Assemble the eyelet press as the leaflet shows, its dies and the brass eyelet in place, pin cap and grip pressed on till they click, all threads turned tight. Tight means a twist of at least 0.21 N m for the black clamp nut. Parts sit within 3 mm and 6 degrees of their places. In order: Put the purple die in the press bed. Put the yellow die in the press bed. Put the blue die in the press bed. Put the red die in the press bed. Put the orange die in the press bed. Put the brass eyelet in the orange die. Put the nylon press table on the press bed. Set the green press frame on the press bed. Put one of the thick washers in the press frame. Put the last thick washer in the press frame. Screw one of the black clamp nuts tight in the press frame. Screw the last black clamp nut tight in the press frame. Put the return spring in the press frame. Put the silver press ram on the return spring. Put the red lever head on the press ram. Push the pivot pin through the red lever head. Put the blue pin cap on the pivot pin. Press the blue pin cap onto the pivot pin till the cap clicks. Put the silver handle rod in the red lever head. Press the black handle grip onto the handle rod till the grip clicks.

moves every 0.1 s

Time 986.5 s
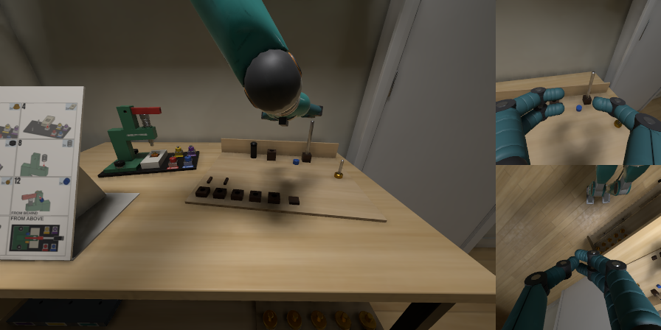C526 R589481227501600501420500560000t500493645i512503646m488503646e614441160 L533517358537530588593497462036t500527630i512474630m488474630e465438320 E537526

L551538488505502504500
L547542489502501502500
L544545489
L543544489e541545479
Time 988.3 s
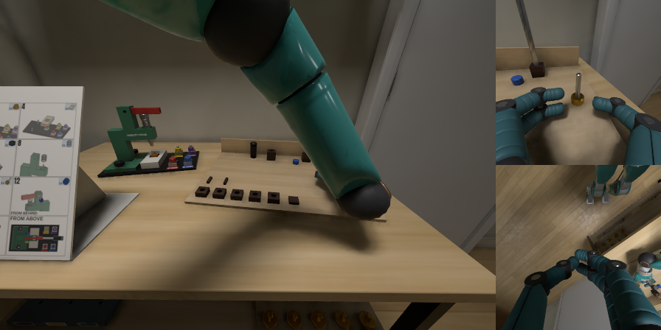C526 R589481227501600501420500560000t500493645i512503646m488503646e614441160 L569555355537527589592500461036t500527630i512474630m488474630e499482303 E537526

L507506518500500499500
L506504514
L504503509
L502501504
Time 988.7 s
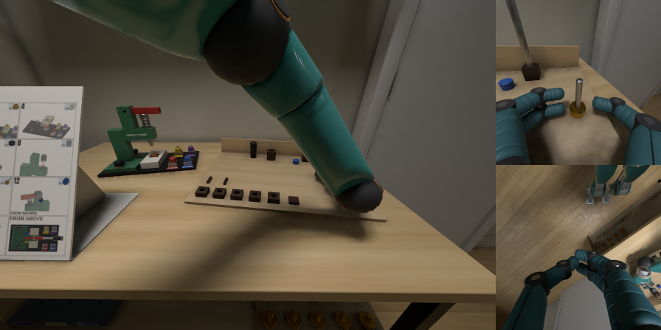C526 R589481227501600501420500560000t500493645i512503646m488503646e614441160 L571557361537527589592499461036t500527630i512474630m488474630e499487301 E537526

hold
hold
Lt500494499i500505500m500505500
hold
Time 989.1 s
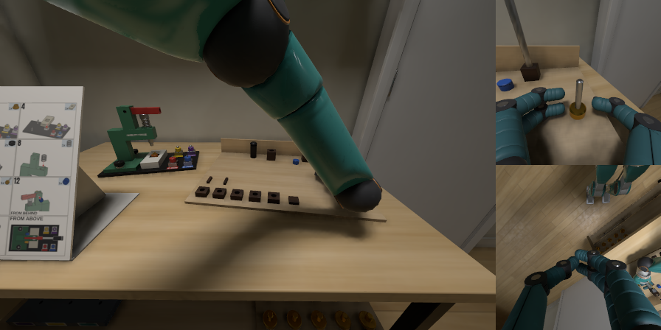C526 R589481227501600501420500560000t500493645i512503646m488503646e614441160 L571557361538527589592499461032t500525629i512476630m488476630e499487301 E537526

Lt500495500
Li500505500m500505500
Lt500499500i500505500m500505500
Lt500498500
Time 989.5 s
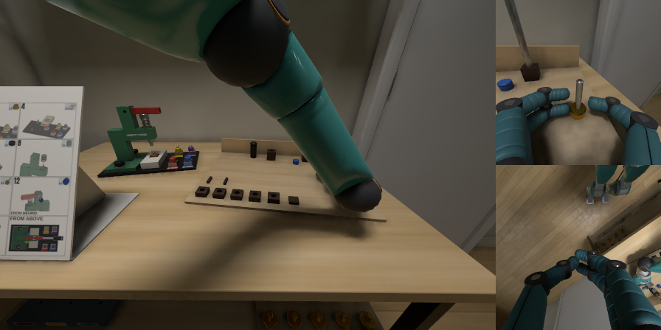C526 R589481227501600501420500560000t500493645i512503646m488503646e614441160 L571557361538527589592499461023t500521629i512482630m488481630e499487301 E537526

Lt500497500i500505500m500505500
Lt500497500i500505500m500505500
Lt500496500m500505500
Lt500496500i500505500m500505500
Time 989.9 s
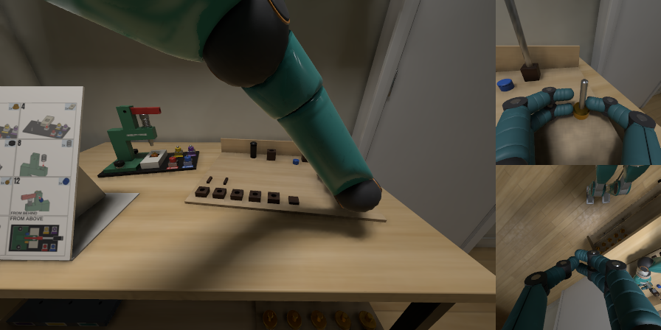C526 R589481227501600501420500560000t500493645i512503646m488503646e614441160 L571557361538527589592499461014t500518630i512487630m488486631e499487301 E537526

Lt500496500i500505500m500505500
Lt500501500m500499500
Li500505500
Li500505500m500499499
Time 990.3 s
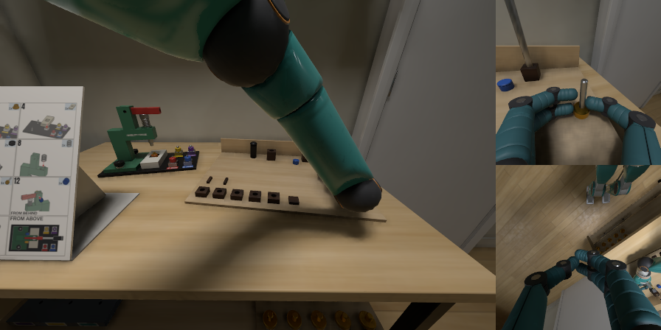C526 R589481227501600501420500560000t500493645i512503646m488503646e614441160 L571557361538527589592499461012t500518630i512492630m488486631e499487301 E537526

Li500505500
Lt500496498i500500499m500503499
Lt500492497i500502498m500506498
Lt500489494i500505496m500508496
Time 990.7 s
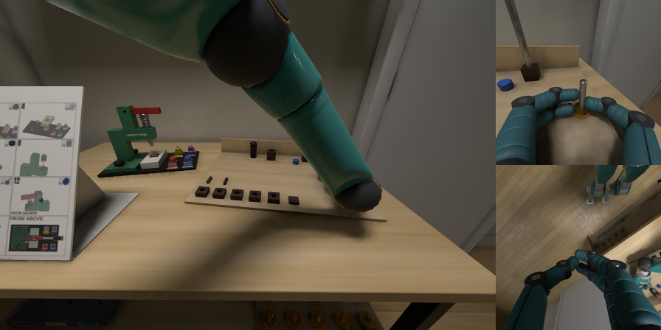C526 R589481227501600501420500560000t500493645i512503646m488503646e614441160 L571557361537527589592499461008t500515629i512494630m488487630e499487301 E537526

Lt500490495m500508496
Li500507496m500509496
hold
hold
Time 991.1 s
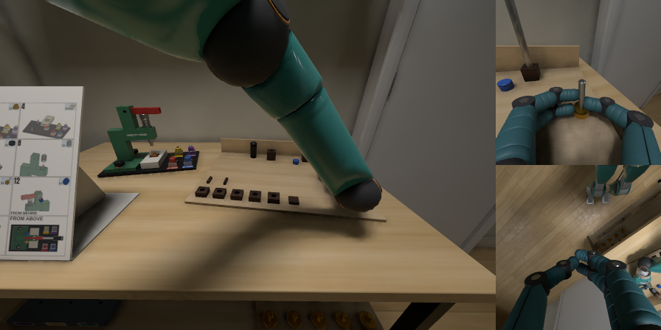C526 R589481227501600501420500560000t500493645i512503646m488503646e614441160 L571557361537527589592499461006t500514629i512494629m488488630e499487301 E537526

L497492501499499500500
L490484501497499500500
L473480503493499501500
L456483503487498502500
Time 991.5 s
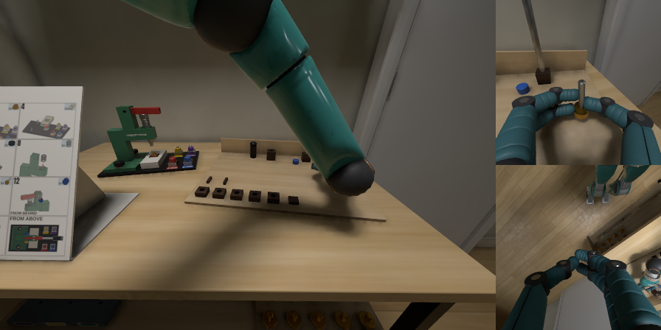C526 R589481227501600501420500560000t500493645i512503646m488503646e613441160 L563551362536534587593497463006t500514629i512494629m488488630e495478307 E537526

L447484503484497502500
L445485503483496502500e459452527
L445485503483496502500e456456522
L445486503483496502500e448465520
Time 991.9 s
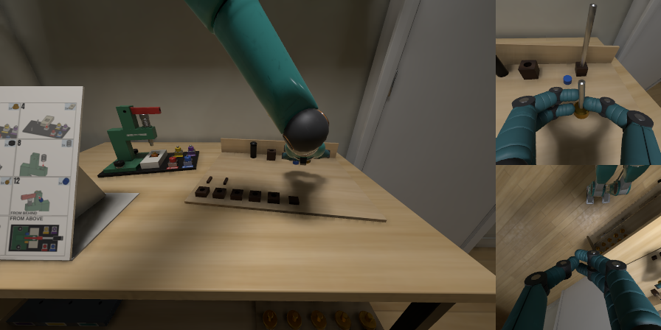C526 R589481227500600501420500560000t500493645i512503646m488503646e614441160 L540545363531555578595491469006t500514629i512494629m488488630e477457319 E537526

L444486504483495502500e439473518
L445486504483495503500e435479513
L445485504483495503500e437480507
L445486503484495503500e438482501
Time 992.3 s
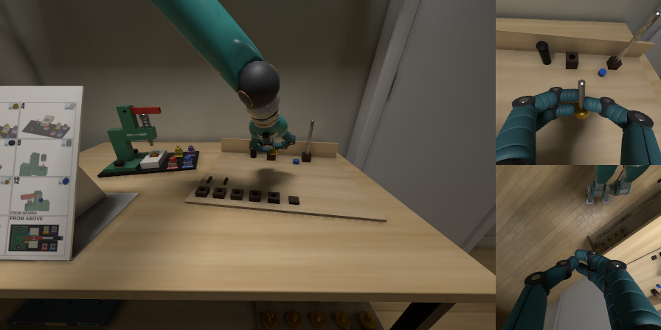C526 R589481227500600501420500560000t500493645i512503646m488503646e614441160 L516539364523573564597488478006t500514629i512494629m488488630e451447325 E537526

L446487503484495503500e443484496
L447485504484495503500e444487492
L445487503484495504500e449489489
L445486504484494504500
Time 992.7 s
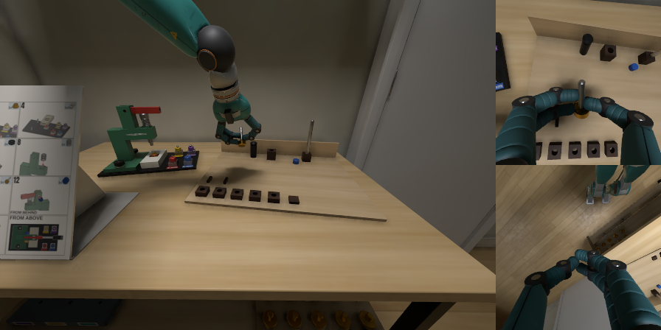C526 R589481227500600501420500560000t500493645i512503646m488503646e614441160 L492534364515587547599489488006t500514629i512494629m488488630e426441322 E537526

L446485504484494505500e457494485
L447486504485494505500e462500486
L446486504485494505500
L446486504485494505500
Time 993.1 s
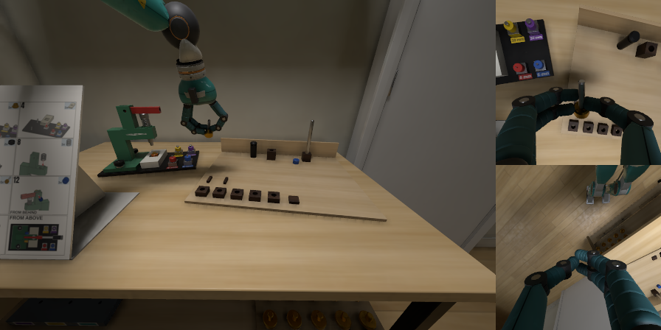C526 R589480227501600501420500560000t500493645i512503646m488503646e614441160 L468528365506596527600494499006t500514629i512494629m488488630e409439315 E537526

L447486504485494505500
L446487503485494506500
L446487503485494507500
L447487504485494507500
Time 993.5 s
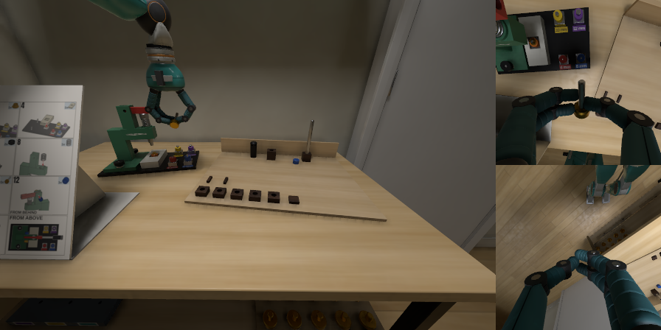C526 R589480227501600501420500560000t500493645i512503646m488503646e614441160 L445522366496600505600503509006t500514629i512494629m488488630e400440310 E537526

L447487504485493507500t500492496i500506497m500509495
L446487504486494507500
L446487504486494508500
L446488504486494508500e510501507
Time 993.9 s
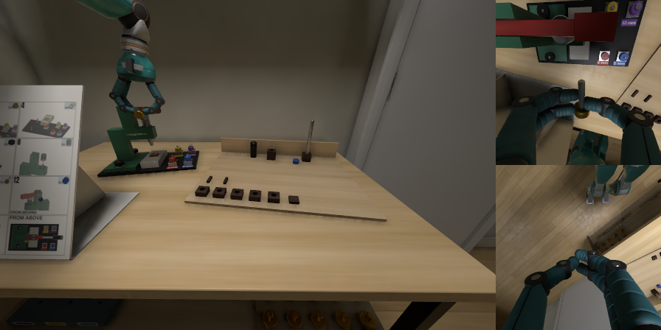C526 R589480227501600501420500560000t500493645i512503646m488503646e614441160 L421516367487598483597516516006t500514629i512494630m488488630e400441310 E537526

L451493504487494508500e514502510
L458498503490495507500
L473507502493497505500
L489510501
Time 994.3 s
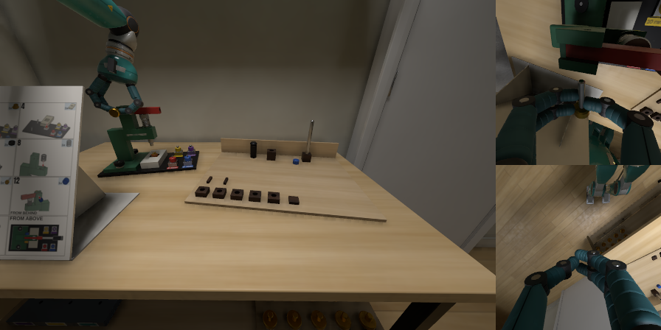C526 R589481227501600501420500560000t500493645i512503646m488503646e614441160 L406517368482593469595525519006t500514629i512494630m488488630e405444314 E537526

L498508500
L500503500
hold
hold
hold
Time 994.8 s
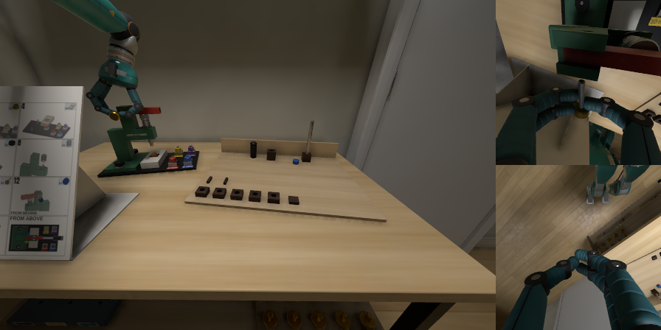C526 R589481227501600501420500560000t500493645i512503646m488503646e614441160 L405519368481593469595526519006t500514629i512494630m488488630e405445315 E537526

L499499502498501500500
L499499504496504499500
L499500505494505499500
L498500506494504499500
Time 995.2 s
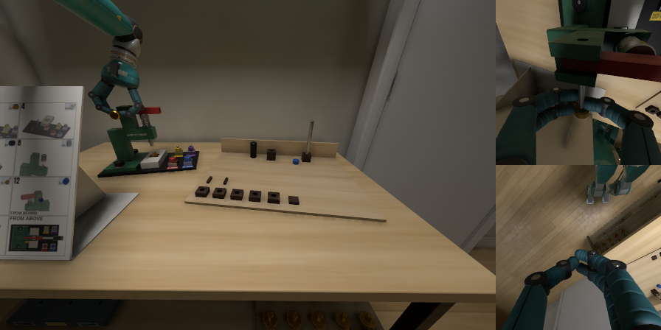C526 R589481227501600501420500560000t500493645i512503646m488503646e614441160 L405518369480591464596526512006t500514629i512494630m488488630e409447318 E537526

L498500506
L499500506
L499499505
L499500505
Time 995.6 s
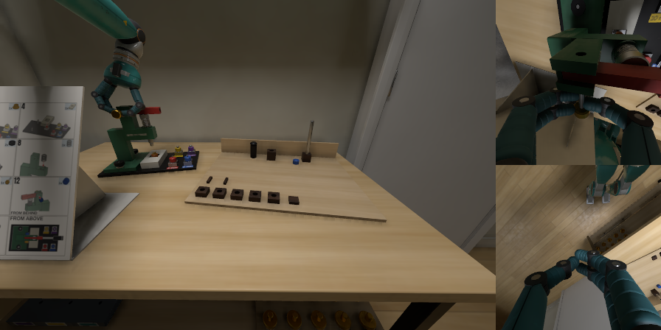C526 R589481227501600501420500560000t500493645i512503646m488503646e614441160 L404518372480591463596525511006t500514629i512494630m488488630e414450320 E537526

L499500506
L499500506
L499500505
L499500503500501500500
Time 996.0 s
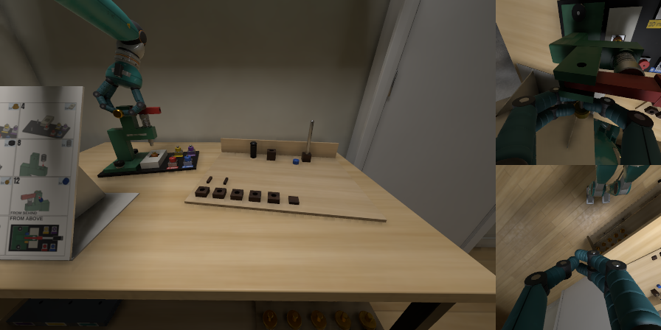C526 R589481227501600501420500560000t500493645i512503646m488503646e614441160 L404518374480591463596526511006t500514629i512494630m488488630e417453322 E537526

hold
hold
Lt500493496i500504498m500508495
Lt500497499i500502500m500503499
Lt500501500i500499500m500499500
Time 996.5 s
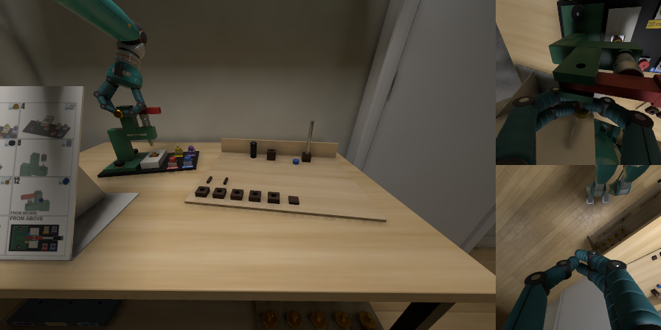C526 R589481227501600501420500560000t500493645i512503646m488503646e614441160 L404518374480591463596526510007t500515629i512494630m488488630e418454322 E537526

Lt500502500i500498500m500498500
Lt500503499i500497499m500496499
Lt500504500i500496500m500495500
Lt500503500i500496500m500497500
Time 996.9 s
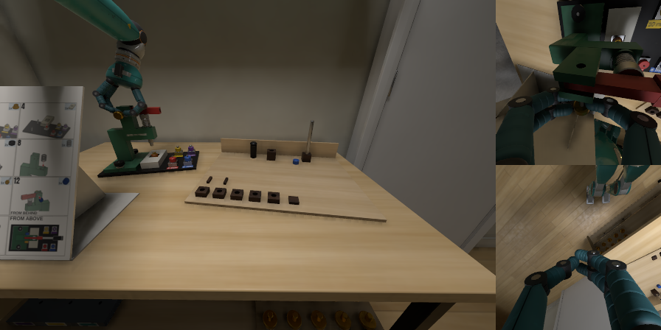C526 R589481227501600501420500560000t500493645i512503646m488503646e614441160 L404518374480591463596525510014t500519629i512490630m488484630e418454322 E537526

Lt500501500
hold
hold
L501499501t500501500i500497500m500498500
L502493503t500507500i500488500m500492500
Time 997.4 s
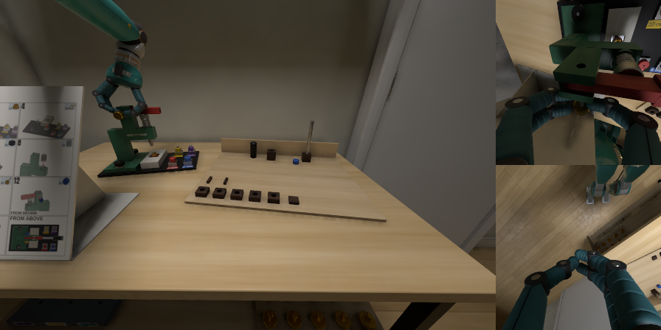C526 R589481227501600501420500560000t500493645i512503646m488503646e614441160 L404518374480591463596526510016t500519629i512488630m488483630e418454322 E537526

L503487506i500487500
L504483508i500487500
L505483509i500492499
L504489506
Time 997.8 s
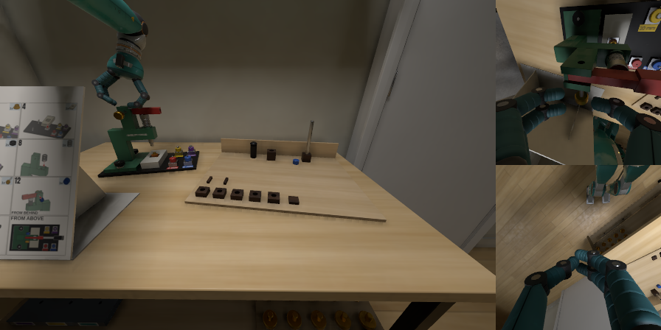C526 R589481227501600501420500560000t500493645i512503646m488503646e614441160 L405512377480591463596525511034t500526629i512473631m488476630e424456325 E537526

Li500501500
Li500503500
L500499499
hold
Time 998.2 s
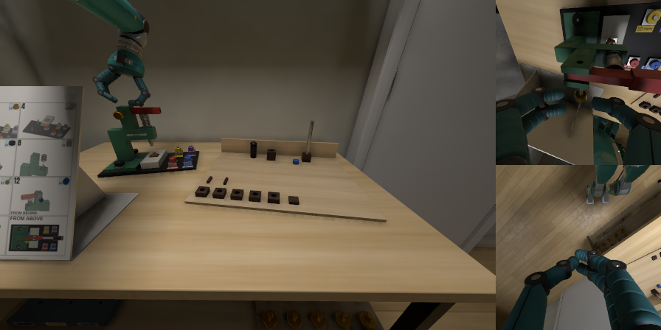C526 R589481227501600501420500560000t500493645i512503646m488503646e614441160 L406511377480591463596525510034t500526629i512474630m488476630e426457325 E537526

hold
hold
L500500500502494502500t500495500i500505500m500505500
L501499499504488504500
